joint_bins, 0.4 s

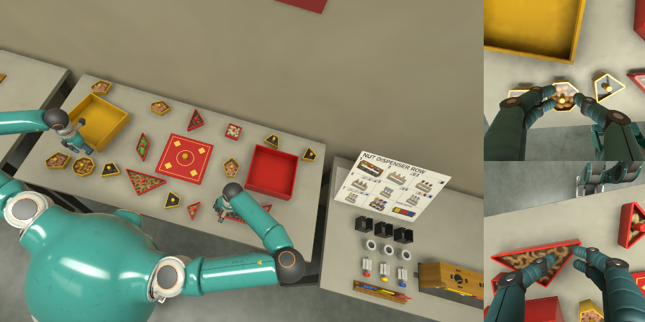R joints 122 92 -112 131 96 -67 -32, 365 -291 70, -1 0 -100, 0 100 0, 26, tips 0 -22 146, 12 21 146, -12 21 146. L joints 113 106 -98 132 -80 76 -43, 348 348 105, 1 0 -100, 0 -100 0, 26, tips 0 22 146, 12 -21 146, -12 -20 146. Torso joints 441. Base. Camera 42 -315 1208, 44 4 -89, 37 -92 14

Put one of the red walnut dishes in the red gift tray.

122 137 130 103 134 125 93 54 128 128 128 128 128 128 128 128 128 128 128 128 128 128 128 128 52 128 128 128 128 128 128 128 128 128 128 128 128 128
